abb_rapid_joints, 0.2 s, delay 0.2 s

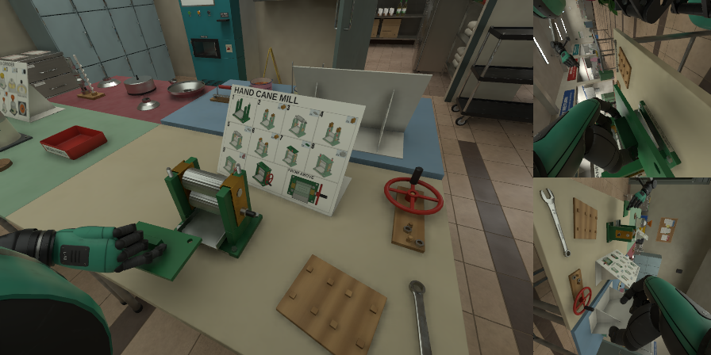R joints 98 100 -83 119 137 -47 -116, 469 -299 1082, 80 16 -58, -20 98 1, 26, tips 15 19 124, 15 76 125, 6 43 74, -10 40 66, -21 39 60. L joints -34 11 64 132 105 -87 -131, 273 400 921, 83 3 -56, -5 100 -1, 31, tips 20 -20 124, 15 -88 124, 6 -44 66, -10 -41 58, -21 -40 53. Torso joints 244. Base. Head 26 33. Camera 135 39 1307, 68 36 -64, 43 -90 -5
T_ROB_R: MoveAbsJ [98.1,99.8,-83.4,119.3,136.7,-47.3,-116.3], vmax, fine, tool0;
T_ROB_R: g_MoveTo 25.7;
T_ROB_R: Set_thumb [14.5,18.8,124.1];
T_ROB_R: Set_index [14.8,75.8,125.0];
T_ROB_R: Set_middle [6.2,43.2,74.1];
T_ROB_R: Set_ring [-9.8,40.4,66.0];
T_ROB_R: Set_little [-21.4,38.6,60.0];
T_ROB_L: MoveAbsJ [-33.9,10.7,63.6,131.7,104.6,-86.7,-131.4], vmax, fine, tool0;
T_ROB_L: g_MoveTo 30.5;
T_ROB_L: Set_thumb [20.1,-20.2,124.0];
T_ROB_L: Set_index [15.1,-87.8,123.7];
T_ROB_L: Set_middle [6.2,-43.6,65.7];
T_ROB_L: Set_ring [-9.8,-40.6,58.2];
T_ROB_L: Set_little [-21.4,-40.3,52.8];
Set_torso [244.5];
Set_base [0.0,0.0,0.0];
Set_head [25.8,33.1];

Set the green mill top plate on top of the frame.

T_ROB_R: MoveAbsJ [98.1,99.9,-83.5,119.3,136.9,-47.4,-116.6], vmax, fine, tool0;
T_ROB_R: g_MoveTo 25.8;
T_ROB_R: Set_thumb [14.7,19.2,124.1];
T_ROB_R: Set_index [14.7,76.2,125.0];
T_ROB_R: Set_middle [6.2,43.3,74.3];
T_ROB_R: Set_little [-21.3,38.6,60.1];
T_ROB_L: MoveAbsJ [-31.0,16.8,71.5,141.1,109.2,-83.1,-112.2], vmax, fine, tool0;
T_ROB_L: g_MoveTo 15.6;
T_ROB_L: Set_thumb [18.2,-64.2,105.0];
T_ROB_L: Set_index [22.9,-26.9,101.2];
T_ROB_L: Set_middle [6.2,-44.7,63.1];
T_ROB_L: Set_ring [-9.8,-41.8,56.5];
T_ROB_L: Set_little [-21.3,-41.2,51.4];
Set_base [0.0,-0.1,0.0];
